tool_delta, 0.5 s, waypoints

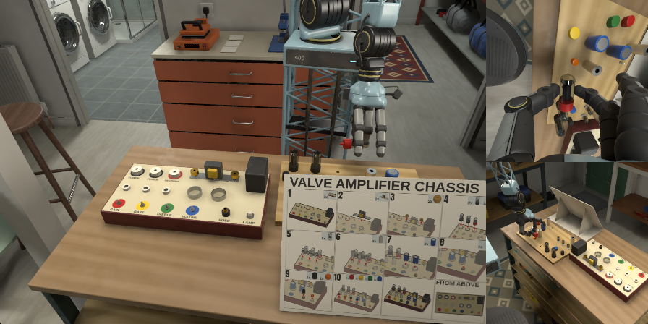R 325 578 845, -6 96 -27, -2 -27 -96, 23, tips 0 -24 176, 30 97 176, 0 22 178, -30 94 176. Base. Camera 708, -3 61 79, 100 5 0

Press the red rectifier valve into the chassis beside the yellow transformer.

R435504475503514527485t500509497i500500500m500485495r500500500 B500500500
